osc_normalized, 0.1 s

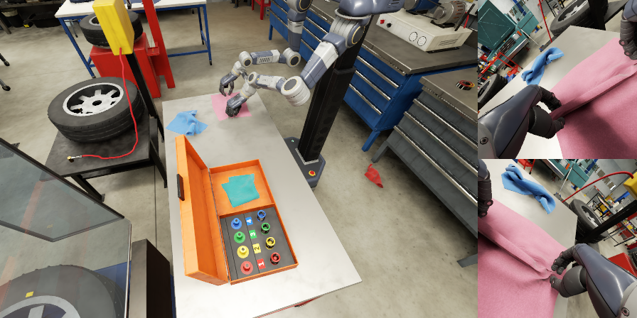R 489 -185 14, 3 0 -100, 100 -6 3, 9, tips 15 37 123, 24 60 125, 6 61 125, -10 40 63, -22 39 57. L 496 17 14, 2 0 -100, -100 5 -2, 9, tips 15 -36 123, 23 -60 124, 6 -61 124, -10 -40 64, -22 -40 57. Base. Camera 720 992 817, -16 -61 -77, -97 26 -1

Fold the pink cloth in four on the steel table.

[0.004, -0.005, 0.006, 0.000, 0.000, 0.000, 1.00, 0.005, 0.050, -0.024, 0.001, -0.022, -0.005, 0.000, -0.024, -0.011, 0.000, 0.006, -0.017, 0.000, 0.005, -0.011, 0.000, 0.000, 0.000, 0.000, 0.000, 0.000, 1.00, 0.006, -0.051, -0.017, -0.006, 0.023, -0.005, -0.006, 0.023, -0.012, 0.000, 0.001, -0.013, 0.000, -0.004, -0.008, 0.000, 0.000, 0.000]
